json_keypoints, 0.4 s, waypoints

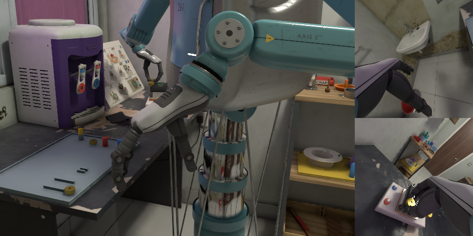R -46 -680 842, 0 0 -100, -77 64 -1, 18, tips 14 30 125, 24 63 126, 6 62 124. L 351 340 921, 0 0 -100, -100 0 0, 96, tips 15 12 123, 21 -106 124, 4 -106 125. Base. Camera 533 787 1163, -41 -86 -31, -90 43 2
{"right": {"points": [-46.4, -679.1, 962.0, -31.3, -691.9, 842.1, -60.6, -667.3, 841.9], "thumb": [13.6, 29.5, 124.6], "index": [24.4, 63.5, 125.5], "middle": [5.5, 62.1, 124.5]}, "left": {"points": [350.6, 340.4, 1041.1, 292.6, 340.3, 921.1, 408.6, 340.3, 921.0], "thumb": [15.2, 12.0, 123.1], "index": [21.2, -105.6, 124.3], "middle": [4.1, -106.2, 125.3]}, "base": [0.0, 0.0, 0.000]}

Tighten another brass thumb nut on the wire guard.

{"right": {"points": [-46.8, -680.6, 961.6, -25.4, -684.6, 841.6, -68.2, -676.1, 841.6], "thumb": [13.9, 27.7, 124.7], "index": [24.4, 66.3, 125.4], "middle": [5.5, 64.7, 124.5]}, "left": {"points": [350.3, 340.0, 1041.3, 292.3, 340.0, 921.3, 408.3, 340.0, 921.3]}, "base": [-0.3, 0.4, 0.000]}
